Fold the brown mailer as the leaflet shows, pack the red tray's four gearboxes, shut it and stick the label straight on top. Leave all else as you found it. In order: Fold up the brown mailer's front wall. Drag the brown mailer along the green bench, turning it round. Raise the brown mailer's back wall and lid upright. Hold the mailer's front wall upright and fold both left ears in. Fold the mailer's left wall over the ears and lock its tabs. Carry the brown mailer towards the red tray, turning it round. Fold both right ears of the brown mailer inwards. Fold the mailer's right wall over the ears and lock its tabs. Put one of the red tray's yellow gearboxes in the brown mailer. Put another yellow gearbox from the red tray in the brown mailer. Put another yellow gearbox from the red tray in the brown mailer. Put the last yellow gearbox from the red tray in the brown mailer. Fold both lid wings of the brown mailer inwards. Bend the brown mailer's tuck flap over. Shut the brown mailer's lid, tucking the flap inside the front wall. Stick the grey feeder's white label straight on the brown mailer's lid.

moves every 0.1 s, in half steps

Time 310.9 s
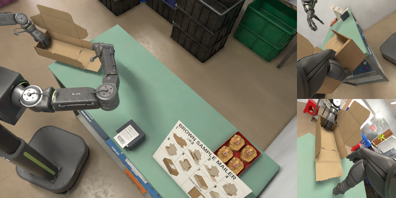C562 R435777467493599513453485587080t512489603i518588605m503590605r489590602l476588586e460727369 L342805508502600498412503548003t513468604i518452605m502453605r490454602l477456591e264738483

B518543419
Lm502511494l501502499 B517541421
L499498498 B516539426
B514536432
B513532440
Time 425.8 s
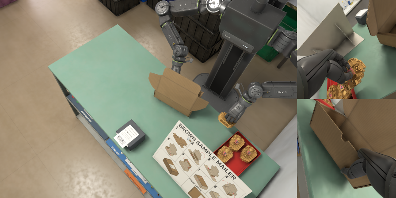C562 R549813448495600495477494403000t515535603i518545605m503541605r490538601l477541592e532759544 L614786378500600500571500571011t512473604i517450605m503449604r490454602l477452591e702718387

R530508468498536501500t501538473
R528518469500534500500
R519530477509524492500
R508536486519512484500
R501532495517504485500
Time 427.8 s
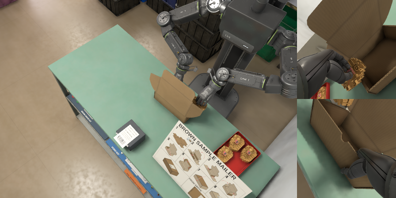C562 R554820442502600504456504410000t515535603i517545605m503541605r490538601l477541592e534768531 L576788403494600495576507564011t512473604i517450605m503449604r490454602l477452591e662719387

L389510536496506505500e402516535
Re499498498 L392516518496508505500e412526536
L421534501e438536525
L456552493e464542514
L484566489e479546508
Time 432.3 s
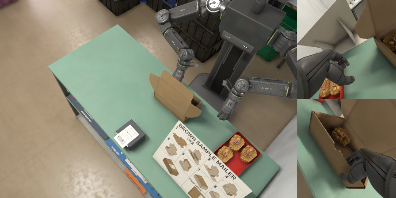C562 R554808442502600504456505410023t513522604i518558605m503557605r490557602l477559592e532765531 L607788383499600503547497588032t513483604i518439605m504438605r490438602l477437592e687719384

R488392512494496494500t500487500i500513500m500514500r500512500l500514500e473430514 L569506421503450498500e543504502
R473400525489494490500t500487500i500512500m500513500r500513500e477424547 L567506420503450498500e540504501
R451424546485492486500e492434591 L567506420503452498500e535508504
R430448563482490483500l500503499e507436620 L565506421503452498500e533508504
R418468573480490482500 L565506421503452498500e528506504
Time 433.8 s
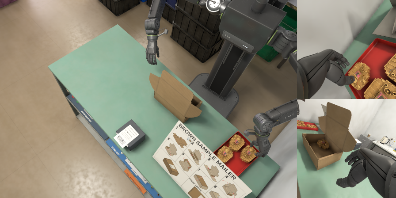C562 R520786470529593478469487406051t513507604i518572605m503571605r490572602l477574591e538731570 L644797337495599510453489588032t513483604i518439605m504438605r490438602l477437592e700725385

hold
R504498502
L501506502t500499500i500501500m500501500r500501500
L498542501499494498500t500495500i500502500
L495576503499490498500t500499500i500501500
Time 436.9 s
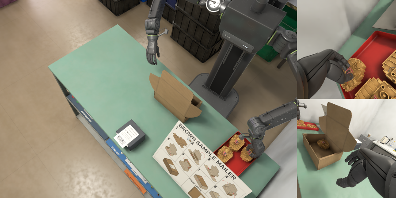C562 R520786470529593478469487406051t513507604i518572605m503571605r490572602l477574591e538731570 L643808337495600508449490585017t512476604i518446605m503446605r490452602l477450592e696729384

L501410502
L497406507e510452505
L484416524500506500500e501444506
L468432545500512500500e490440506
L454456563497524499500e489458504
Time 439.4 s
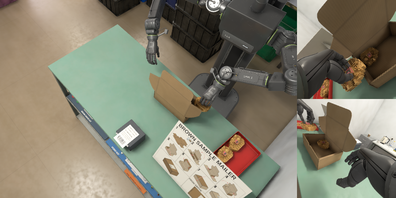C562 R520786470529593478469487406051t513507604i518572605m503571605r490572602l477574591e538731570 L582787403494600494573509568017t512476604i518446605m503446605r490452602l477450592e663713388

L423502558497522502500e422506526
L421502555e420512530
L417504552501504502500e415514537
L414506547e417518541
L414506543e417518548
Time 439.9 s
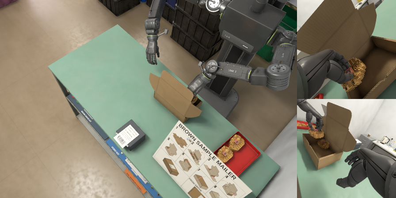C562 R520786470529593478469487406051t513507604i518572605m503571605r490572602l477574591e538731570 L566788414493600493579510560017t512476604i518446605m503446605r490452602l477450592e645715395

L413506541
L412506539
L410508537
L416508534e437550550
L442504523e456542536
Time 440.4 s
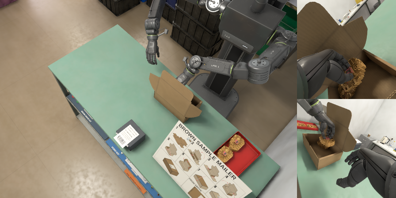C562 R520786470529593478469487406051t513507604i518572605m503571605r490572602l477574591e538732570 L546790423493600494579509560017t512476604i518446605m503446605r490452602l477450592e629721406

Lt503487496i499508498e478526518
L496498500
hold
hold
L502498499498500501500
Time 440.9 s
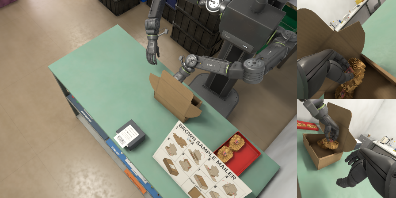C562 R520786470529593478469487406051t513507604i518572605m503571605r490572602l477574591e538732570 L540790425492600494579510560017t514475604i517446606m503447605r490452602l477450592e627724408

Lt500488496
L501512497e499524498
L500534496e500554496
L496556493e502584496
L495566491e501594502
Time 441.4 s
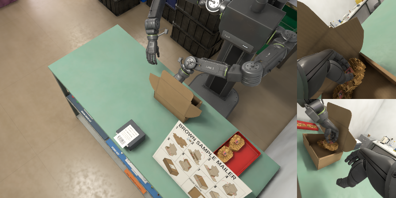C562 R520786470529593478469487406051t513507604i518572605m503571605r490572602l477574591e538732570 L540795424492599493579510560017t513475604i517446606m503447605r490452602l477450592e627731408

L492568491499500503500e506596506
L493568488e507594512
L493560488e505580516
L496544489e504560514
L495526491e503540512
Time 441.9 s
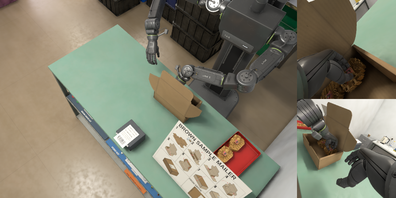C562 R520786470529593478469487406051t513507604i518572605m503571605r490572602l477574591e538732570 L537809422492599493579511560017t513476604i517446606m503447605r490452602l477450592e628749410

L495516491e500530512
L496512493t500494499i500505499m500502499e499522510
Lt499500500i501500500m500499500
Lt500501500i500499500r500499500l500499500
Lt500501500i500498500m500498500r500498500l500498500
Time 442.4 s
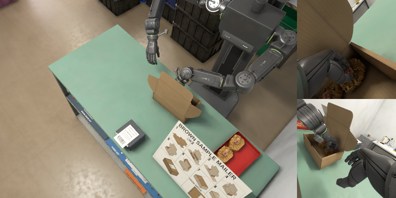C562 R520786470529593478469487406051t513507604i518572605m503571605r490572602l477574591e538732570 L536811420492599493579511560019t513477604i518445606m503446605r490452602l477450592e628753411

Lt500502500i499498500m500498500r500497500l500497500
Lt500502500i500497500m500497500r500497500l500497500
Lt500502500i500498500m500497500
Lt500502500m500497500
Lt500501500
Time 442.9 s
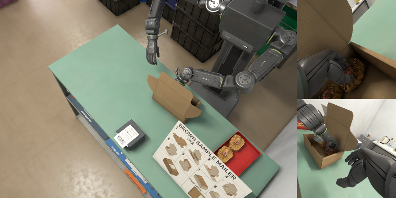C562 R520786470529593478469487406051t513507604i518572605m503571605r490572602l477574591e538732570 L536812420491599493579511560025t513479604i517442606m503443605r490449602l477447592e628754411

hold
hold
Lt500499500
L506480506
L513446511e506486487
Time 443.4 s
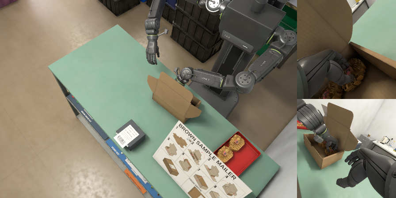C562 R520786470529593478469487406051t513507604i518572605m503571605r490572602l477574591e538732570 L536812420491599493579511560025t513480604i517441606m503442605r490448602l477446592e629753411

L525422518t500504500i500496499m500496500r500492500l500493500
L537416520t500504500m500497500r500490500l500489500
L548426518i500497500r500491500l500491500e522458466
L559436509e526442461
L568450497e533424454
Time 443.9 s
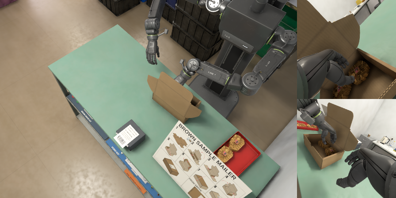C562 R520786470529593478469487406051t513507604i518572605m503571605r490572602l477574591e538731570 L544795424491599493579512560032t512483604i517438605m503439605r490438602l477436592e633746404

L573462482e540422455
L578476470e551428453
L578482463e556436457
L580490459e559450462
L579490457e568460462
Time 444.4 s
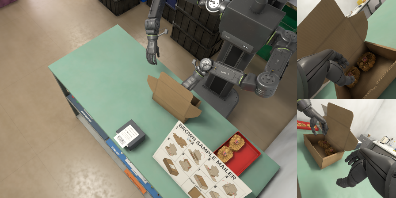C562 R520786470529593478469487406051t513507604i518572605m503571605r490572602l477574591e538732570 L559790418490599492579512560032t512483604i517438606m503438605r490438602l477436592e644731394

L579492457e572478464
L579494457e575484466
Re499508498 L578494455
L577496454
L574496453502496499500e578490479
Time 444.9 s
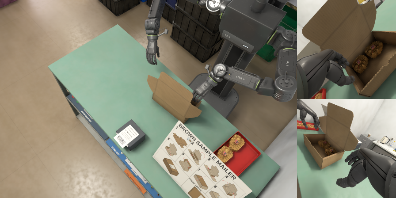C562 R520786470530593478469487406051t513507604i518572605m503571605r490572602l477574591e538731570 L576788408491599493579512560032t512483604i517438606m503438605r490438602l477436592e661728387

L573496451503490498500e574488484
L573496451503478498500
L573498451505468497500
L572498450506460499500e549490496
L568498445508454498500e541474499
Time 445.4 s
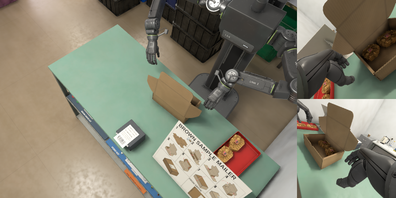C562 R520786470529593478469487406051t513507604i518572605m503571605r490572602l477574591e538731570 L591788398493600495568509573032t512483604i517438606m503438605r490438602l477436592e676726384

L562500440508452498500e533460501
L552500431508452498500e527468502
L540502422506454499500e514472503
L528502418506454499500e502476503
L520504416506454499500e492482502
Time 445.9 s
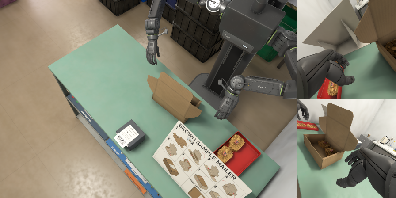C562 R520786470529593478469487406051t513507604i518572605m503571605r490572602l477574591e538732570 L601788383495600498539504592032t512483604i517438606m503438605r490438602l477436592e682720384

L514504415506454499500e485492502
L511504414506454499500
L511506414506454499500e478496502
L512506416506454499500e472492503
L512504416506454499500e467494503
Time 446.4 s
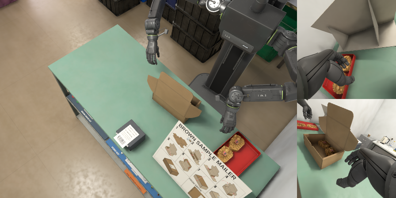C562 R520786470529593478469487406051t513507604i518572605m503571605r490572602l477574591e538731570 L604790364496600502505498600032t512483604i517438606m503438605r490438602l477436592e679718384

L512504416506454499500
L511504414506454499500
L514508415506454499500
L517512415506454499500e452512506
L524522423506454499500e450514507
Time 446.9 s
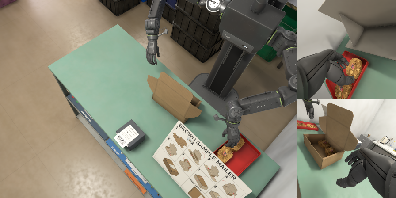C562 R520786470529593478469487406051t513507604i518572605m503571605r490572602l477574591e538732570 L606792346495600507471492595032t512483604i517438606m503438605r490438602l477436592e671721385

L530532430503454498500
L530532449503462498500
L521522473502476499500
L511508491
hold
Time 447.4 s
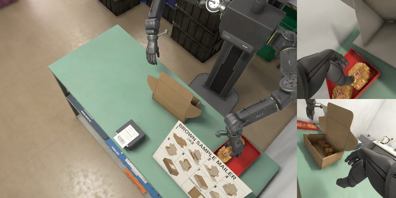C562 R520786470529593478469487406051t513507604i518572605m503571605r490572602l477574591e538731570 L611797336494599509449489585032t512483604i517438606m503438605r490438602l477436592e665725386

hold
hold
R522504470509508504500t500506500i500495500m500495500r500495500l500494500 L500542500t500499500i501502500m500501500r500501500l500501500
R542508438520518509500 L498580501
R556508410524526513500t500506500i500495500m500495500r500495500l500494500 L501590502
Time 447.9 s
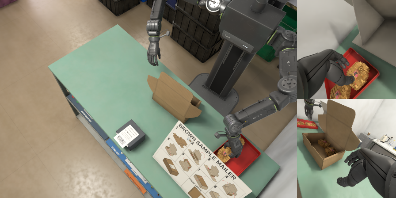C562 R523787466527594482466492406044t513511604i518568605m503568605r490568602l477569591e536734567 L611803336495599509449490585031t512482604i518439606m503439605r490438602l477437592e664728386

R556506403525530515500t500504500i500495500m500495500r500495500l500494500 L500568500t500498500i500503500m500502500r500502500
R555506404524530516500t500504500i500495500m500495500r500495500l500494500 L503534501t500496500i500506500m500504500r500505500l500503500
R557508408524530516500t500504500i500495500m500495500r500495500l500494500 Lt500496500m500504500
R557510408525530515500t500504500i500495500m500495500r500495500l500494500e471554351 Lt500496500i500506499m500504500r500505500l500503500
R559514408525530515500t500504500i500495500m500495500r500495500l500495500e480534339 Lt500496500i500506499m500504500r500505500l500504500
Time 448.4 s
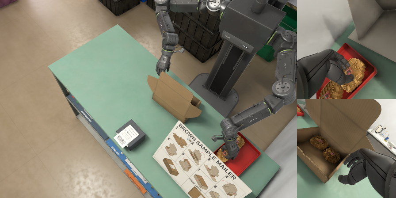C562 R534789446515599495447504415031t513517604i518561605m503561605r489561602l477560591e528749543 L610811336495599509449490585021t513478604i518445605m503444605r490444602l477440592e662733386

R558518407524528513500t500504500i500495500m500495500r500495500l500495500e489510334 L503500501t500499500i500504500m500504500r500505500l500505500
R559524411522524513500t500504500i500495500m500495500r500495500l500495500e495474340 L503498501t500501500i499500500m500504500r500505500l500505500
R548542429515516510500t500504500i500495500m500495500r500495500l500495500e499462374 L503488501m500504500r500505500l500506500
R533558450t500504500i500494500m500495500r500495500l500496500e504468414 L501474502i500499500m500505500r500505500l500506500e502482499
R516548476t500504500i500494500m500495500r500495500l500495500e504484456 L502448503t500498500i500501500m501500500r500503500l500505500e507468496
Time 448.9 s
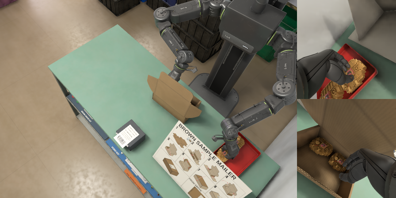C562 R545797429508599508433511426017t513523604i518553606m503553605r489553602l477552591e527746513 L611810336494599509449490585019t512479605i517447605m503450605r490452602l477448592e662732386

R508530493t500504500i500494500m500495500r500495500l500496500e502494480 L500428504t501492498i500504499m500500499r500502500l500504499e511458498
R501524502t500505500i500494500m500495500r500495500l500495500e502496492 L502418503t501487497i500507498m500501499e513456502
R502536503t500505500i500494500m500495500r500495500l500495500e502500492 L500418504500502500500t500496500i500505500m500504500r500505500l500505500
R501548502t500505500i500494500m500495500r500495500l500496500e504506491 L500426516500506500500t499499502
R501552502t500505500m500495500r500495500 L500434531500514500500t499500502i500502501m500504501e522452501
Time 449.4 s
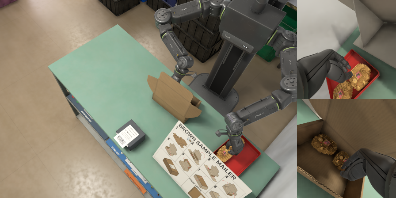C562 R546805427507599508433511426002t513530605i518544606m503545605r489545602l477545592e527745510 L610794337494599508450490586007t513472604i517452605m504453605r490457602l477454592e666722386

R501554502t500505500 L498450550500526500500t500497500i500504500m500504500l500502500e527448502
R501550502t500505500 L495466566500538500500t500494500i500505500m500505500e532454502
R499534498t500503499i500499500 L494480576502544499500t500494500i500505500e534462503
R495516496t500506498i500498499m500499499 L495490580502546499500t500495500i500503500
Rt500505498 L495496580502548499500t500496499i500503499
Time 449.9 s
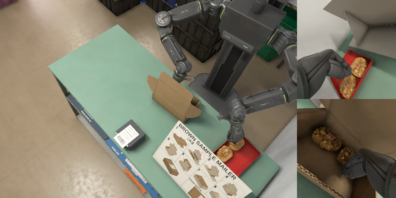C562 R545814427507599508434511426000t513533605i518542605m503541605r489542602l477544592e528749509 L609787350497600509474491596000t512466605i518457606m504458605r490458602l477456592e674712386

R499496498 L494498583502548499500t501492497i500506498m500502499
R502474503 L493498581502548499500i500505498
R503450505 L493496581502548499500t501495499i499503499
R503424505e490458506 L493496581500548500500t501496499i499503499
R501410509e488444507 L493496581500546500500
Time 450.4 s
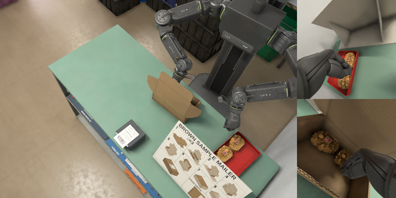C562 R545808427507599508433511426000t512534604i518542605m503541604r489542602l477544592e527746510 L608786367501600509509491599000t512465605i518457606m503459605r490458602l477456592e680710386

R491408524 L493496581501546502500t501496499m500501500
R479418543 L487498580503546501500t501497499i500503499
R466438564496494498500 L478496576502548499500
R459456579490486495500 L468498575502548499500
R452468587482478490500 L457498568500548500500
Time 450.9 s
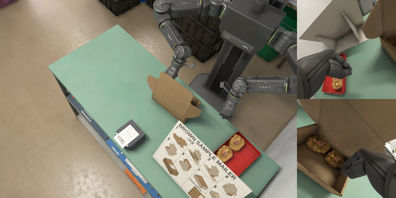C562 R540792436508600505436509424000t512534604i518542605m503541604r489542602l477544592e525737523 L604786383504600508543490590000t512466605i518458606m503459605r490458602l477456592e681709387

R449476589478470487500 L449500563500546500500
R443480588475466485500 L443500553500546500500
R438484584474466483500 L440500548500546500500e452500506
R433486582474466483500t501504499 L438500544501540502500e447496509
R431488579472466484500 L435500544501530502500e441500510
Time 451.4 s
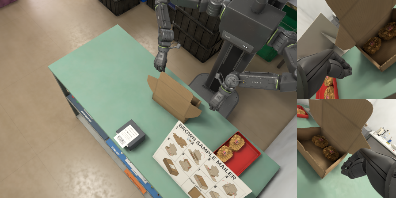C562 R528788454519598491457500410000t512534604i518542605m503541604r489542602l477544592e530735554 L592786395508600506571490570000t512466605i518458606m503459605r490458602l477456592e671709388

R428490578472466484500 L434502542501518502500e437502512
R432490573471470487500 L434502542
R451492550479480492500 L437502543
R476494526 L437502543
R497496507497496499500 L439506542
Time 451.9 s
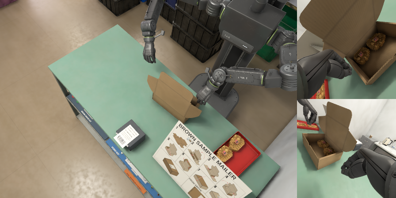C562 R516786467530593479474487404000t513535604i518542605m503541604r489542602l477544592e535733566 L578787403508599506576490564000t512466605i518458606m503459605r490458602l477456592e657710391

L439510542e430512528
L440514543e430516531
L443514541e435516532
L462510530
L481504516
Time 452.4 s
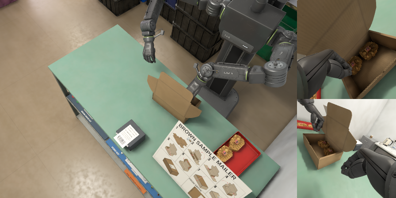C562 R516786467530593479475487404000t513535604i518542605m503541604r489542602l477544592e535733566 L564790413508599506576490564000t512466605i518458606m503459605r490458602l477456592e643713397

hold
hold
hold
hold
hold
hold
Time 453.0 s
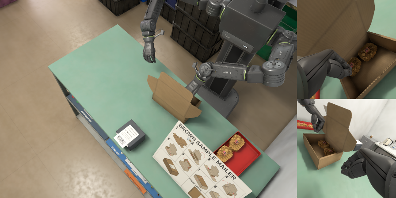C562 R516786467530593480475487404000t513535604i518542605m503541604r489542602l477544592e535733566 L563790413508600506576490564000t512466605i518458606m503459605r490458602l477456592e642713398

L504498500
hold
hold
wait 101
L479506520500496500500
L454514539500492500500
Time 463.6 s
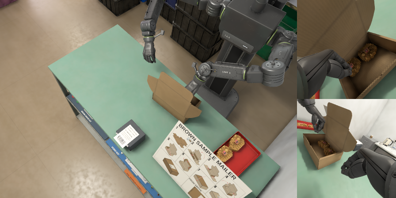C562 R516786467530593480475487404000t513535604i518542605m503541604r489542602l477544592e535733566 L561790415508600506575490565000t512466605i518458606m503459605r490458602l477456592e641713398

L435520555500490500500
L430522558500490500500
L432528557501490502500e432564550
L439540550499488503500e440584548
Re499500498 L459560536499488503500e459602536
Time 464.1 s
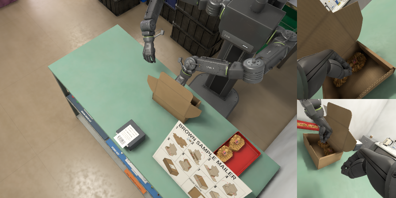C562 R516786467530593480475487404000t513535604i518542605m503541604r489542602l477544592e535733566 L547796426508599507570489570000t512466605i518458606m503459605r490458602l477456592e627724408

L476574522499488503500e474606527
L492574510e491594517
L499566503e500584512
L502556499e503568510
L503550498e503562510
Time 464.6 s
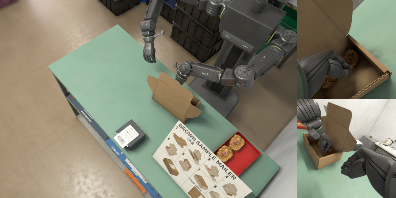C562 R516786467530593480475487404000t513535604i518542605m503541604r489542602l477544592e535733566 L544812428507599508567490574000t512466605i518458606m503459605r490458602l477456592e624743412

L500532496e503548510
L496516493e501530509
L495504491e500520507
L495500491e500518507
L498500492m500499500
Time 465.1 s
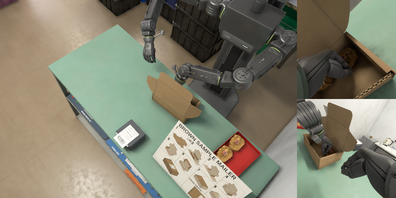C562 R516786467530593479475487404000t513535604i518542605m503541604r489542602l477544592e535733566 L543814427507600507567490574000t512466605i518458605m503460605r490458602l477456592e625750413

L500496496
L508480505
L513458511
L515430510t500496499
L515414505
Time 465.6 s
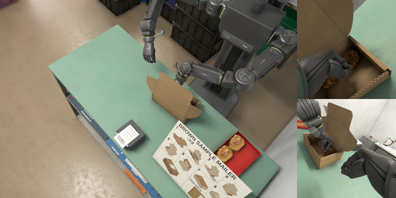C562 R516786467530593480475487404000t513535604i518542605m503541604r489542602l477544592e535733566 L544809428506600507567490574000t512466605i518458605m503459605r490458602l477456592e626748411

L523408496t500501500i500497501m500495501r499495501l499495500
L535412484t500510500i500488501m500490501r499486501l499490501e521440464
L551430469t501517500i501482500m500482500r500483501l500484500e537428452
L568452457i500483500m500484500r501488499l500488500e545416447
L580470450i499490499r501492499e555422448
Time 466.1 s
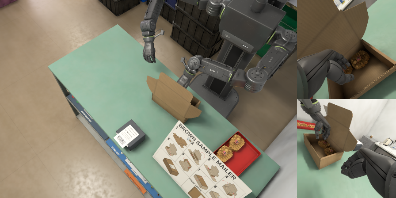C562 R516786467530593480475487404000t513535604i518542605m503541604r489542602l477544592e535733566 L553792422506600507567491574028t513481605i518440606m503441606r490441602l476441592e632735403

Re499502498 L585480447m500496500l500494499e563422453
L585484444e566424458
L587488443e570426465
L585488444e575442466
L588490445
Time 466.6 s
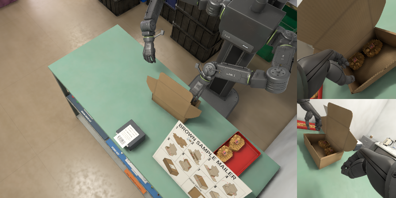C562 R516786467530593480475487404000t513535604i518542605m503541604r489542602l477544592e535733566 L569789412505600507567491574032t513483605i517439605m503439606r490438602l477436591e647719393

L586492446
L588494445501496497500
L587496447501486497500
L587498447501474497500e575494481
L584498445500462500500e564496487
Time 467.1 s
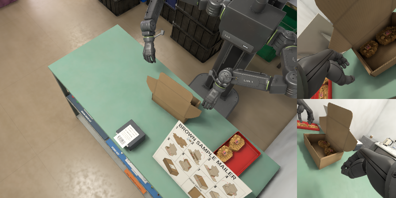C562 R516786467530593480475487404000t513535604i518542605m503541604r489542602l477544592e535733566 L589788399506600508560490580032t513483605i517439605m503439606r490438602l477436591e666717386

L579500437500456500500e562490491
L568502427500454500500e543486498
L554504416501452497500e531482500
L539504409501452497500e514490501
L527504405500450500500
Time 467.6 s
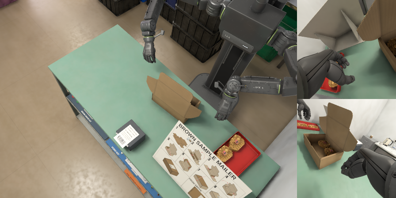C562 R516786467530593480475487404000t513535604i518542605m503541604r489542602l477544592e535733566 L601788382503599510529490595032t513483605i517439605m503439606r490438602l477436591e676714385

L518506403500452500500
L516506402498452501500
L515506400497452499500
L516506402497452499500
L514506403499452498500e471514501
